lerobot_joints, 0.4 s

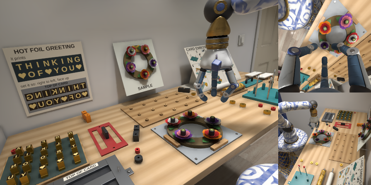R joints 89 34 120 120 -30 81 36, 349 26 150, -1 -1 -100, 99 10 -1, 44, tips 0 -30 146, 26 15 147, -26 15 147. Torso joints 426. Base. Camera 54 457 344, 83 -45 -32, -50 -86 -9
{"j1.pos": 88.6, "j2.pos": 34.0, "j3.pos": 119.6, "j4.pos": 119.8, "j5.pos": -29.6, "j6.pos": 80.7, "j7.pos": 35.5, "grip.pos": 31, "thumb_x.pos": 0.0, "thumb_y.pos": -30.4, "thumb_z.pos": 146.4, "index_x.pos": 25.6, "index_y.pos": 15.0, "index_z.pos": 146.7, "middle_x.pos": -26.3, "middle_y.pos": 15.0, "middle_z.pos": 146.6, "t1.pos": 426.3, "forward.pos": 0.0, "left.pos": 0.0, "turn_left.pos": 0.0}

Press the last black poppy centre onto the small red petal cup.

{"done": true}
